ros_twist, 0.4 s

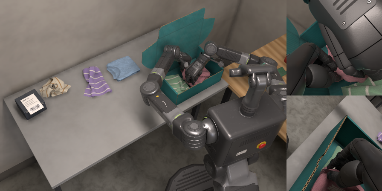R 462 -50 68, 0 0 -100, -28 96 0, 1, tips 14 36 125, 21 51 126, 1 52 126, -13 48 122, -27 49 109. L 569 -43 69, 0 0 -100, -25 97 0, 0, tips 14 -42 125, 22 -53 126, 3 -49 126, -13 -47 122, -28 -49 109. Base. Camera -535 726 1560, 54 -26 -80, -38 -92 3

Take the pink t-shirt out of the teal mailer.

right_twist: {linear: {x: -0.001, y: -0.037, z: 0.088}, angular: {x: -0.02, y: 0.00, z: -0.06}}
right_gripper: {position: 0.000}
right_thumb: {thumb_x: 0.000, thumb_y: 0.000, thumb_z: 0.000}
right_index: {index_x: 0.000, index_y: 0.000, index_z: 0.000}
right_middle: {middle_x: 0.000, middle_y: 0.000, middle_z: 0.000}
right_ring: {ring_x: 0.000, ring_y: 0.000, ring_z: 0.000}
right_little: {little_x: 0.000, little_y: 0.000, little_z: 0.000}
left_twist: {linear: {x: 0.001, y: -0.014, z: 0.089}, angular: {x: 0.00, y: 0.00, z: 0.00}}
left_gripper: {position: 0.000}
left_thumb: {thumb_x: 0.000, thumb_y: 0.000, thumb_z: 0.000}
left_index: {index_x: 0.000, index_y: 0.000, index_z: 0.000}
left_middle: {middle_x: 0.000, middle_y: 0.000, middle_z: 0.000}
left_ring: {ring_x: 0.000, ring_y: 0.000, ring_z: 0.000}
left_little: {little_x: 0.000, little_y: 0.000, little_z: 0.000}
cmd_vel: {linear: {x: 0.000, y: 0.000}, angular: {z: 0.000}}
